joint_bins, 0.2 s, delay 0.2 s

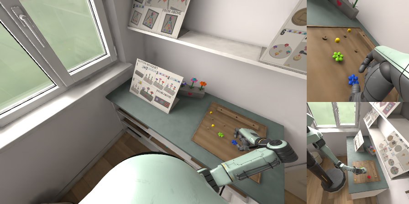R joints 72 28 89 32 -96 -51, 369 -528 850, 0 0 -100, 98 -21 0, 21, tips 22 28 129, 23 84 131, 8 52 89, -13 48 79. Torso joints 583. Base. Camera 107 0 1559, 64 0 -77, 0 -100 0

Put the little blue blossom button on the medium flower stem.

128 128 127 128 129 127 46 128 128 128 128 128 128 128 128 128 128 128 128 128 128 128 128
